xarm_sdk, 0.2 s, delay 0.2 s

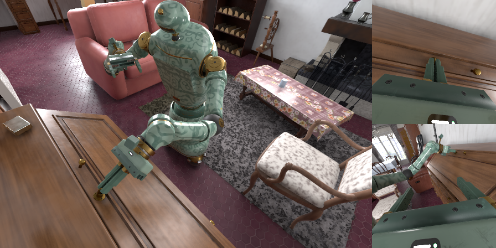R 495 -48 998, 41 90 -14, 91 -42 -2, 110. L 876 334 960, 92 -10 -38, -11 -99 1, 4. Camera 922 606 1406, -58 -41 -70, -62 78 6
right.set_servo_cartesian([495.2, -47.8, 998.3, -173.0, -82.0, 58.4])
right.set_gripper_position(850)
left.set_servo_cartesian([875.6, 334.2, 960.1, 178.8, -67.4, -5.0])
left.set_gripper_position(29)

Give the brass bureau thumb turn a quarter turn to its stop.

right.set_servo_cartesian([479.6, -46.2, 1000.6, -183.4, -82.6, 70.0])
left.set_servo_cartesian([874.7, 334.4, 960.1, 187.5, -67.6, -17.4])
left.set_gripper_position(3)
